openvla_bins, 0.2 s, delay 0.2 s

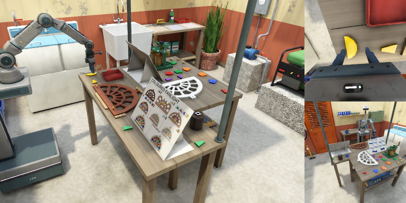R -516 -267 1949, -3 85 53, 46 48 -75, 63. Base. Camera 870, 3 -85 -53

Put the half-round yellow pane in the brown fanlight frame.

128 128 129 128 128 128 146 128 128 128
